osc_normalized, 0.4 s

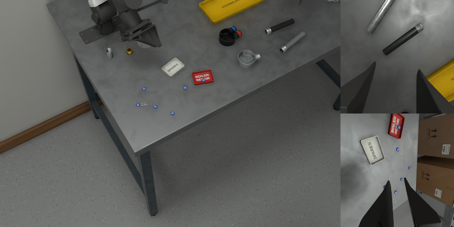R 327 -219 135, 67 8 -74, 72 15 67, 26. L 374 302 109, 13 -9 -99, -78 -63 -4, 75. Camera 1150 -624 1232, -45 24 -86, 50 86 -2

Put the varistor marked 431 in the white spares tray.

[0.288, 0.310, -0.170, -0.701, -0.317, 0.359, 0.32, 0.000, 0.000, 0.000, 0.000, 0.000, 0.000, -1.00]
